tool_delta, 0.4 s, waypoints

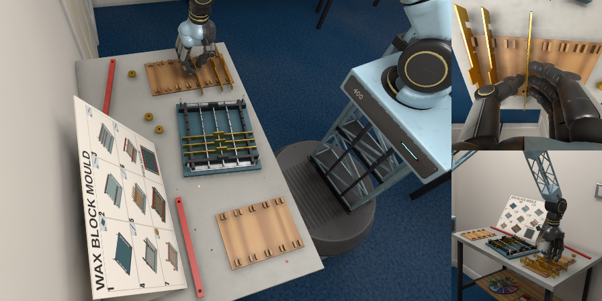R -22 763 798, -4 100 -1, -95 -4 -32, 7, tips 0 -16 176, 30 14 178, 0 14 178, -30 14 178. Camera 1610, 10 86 51, 99 -11 0

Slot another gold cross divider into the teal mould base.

R500500502499501501493t500503500i500500500m500492497r500499500
